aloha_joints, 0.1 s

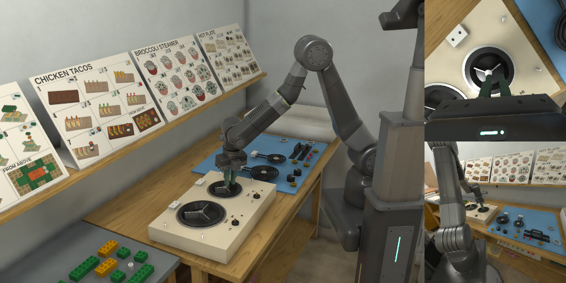R joints -92 38 93 -10 46 73, 136 489 96, 12 6 -99, 42 -91 -1, 16. Torso joints 454. Base. Camera -1192 588 830, 92 -3 -39, -4 -100 -3
[-1.600, 0.663, 1.622, -0.168, 0.802, 1.277, 0.14, 0.454, 0.000, 0.000, 0.000]

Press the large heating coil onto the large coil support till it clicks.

[-1.485, 0.652, 1.611, -0.135, 0.833, 1.348, 0.23, 0.454, 0.000, 0.000, 0.000]
